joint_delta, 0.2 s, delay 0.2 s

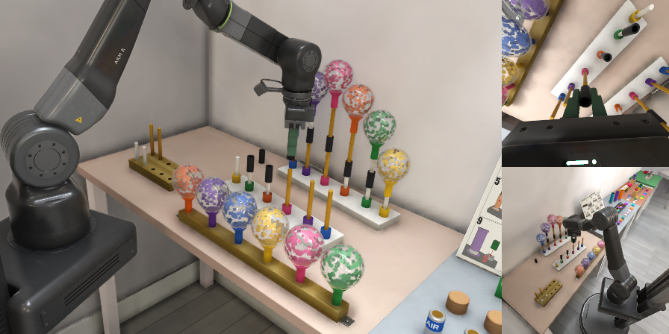R joints 32 44 74 0 62 38, 500 -348 205, 0 1 -100, 94 34 0, 18. Torso joints 458. Base. Camera -518 -669 661, 83 35 -43, 41 -91 4

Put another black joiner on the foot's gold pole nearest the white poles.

R500522512500465500482 B500500500
